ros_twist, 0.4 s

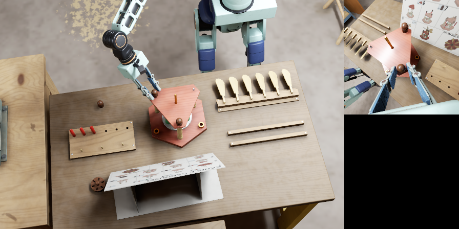R 433 -422 190, 32 36 -87, 74 -68 -1, 34. Base. Camera 1282 -407 1747, -43 3 -90, 15 99 -4

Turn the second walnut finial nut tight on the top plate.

twist: {linear: {x: 0.003, y: 0.004, z: -0.003}, angular: {x: -0.37, y: 0.32, z: 0.00}}
gripper: {position: 0.034}
cmd_vel: {linear: {x: 0.000, y: 0.000}, angular: {z: 0.000}}
